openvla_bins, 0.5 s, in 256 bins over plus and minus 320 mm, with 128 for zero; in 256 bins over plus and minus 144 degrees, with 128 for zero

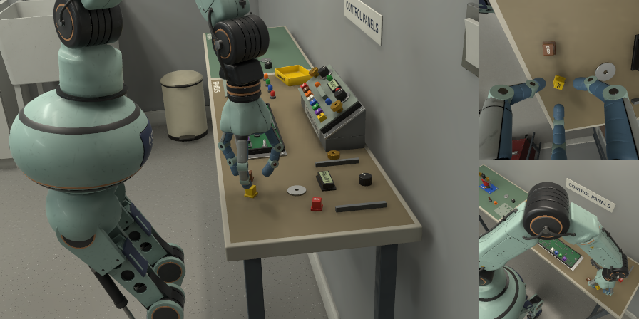R 19 25 1090, 7 90 43, 76 23 -61, 47, tips 0 -31 146, 28 16 146, -28 16 146. Base. Camera 542, -7 -90 -43

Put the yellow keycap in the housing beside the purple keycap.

129 137 132 126 106 117 36 128 132 128 123 125 128 133 125 128 128 128 128
